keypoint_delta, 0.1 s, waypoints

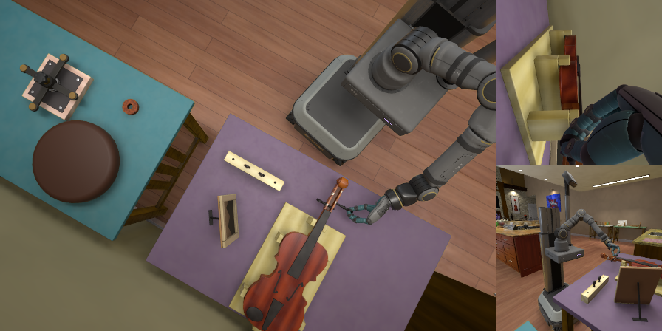R 328 1016 -66, -74 67 10, -45 -37 -81, 1, tips 13 33 104, 18 45 105, 8 47 105. Base. Camera 1108, 0 100 8, 100 0 0

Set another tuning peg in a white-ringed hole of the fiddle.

R492499503499499499503503506t506534480i498475486m497487493 B500500501
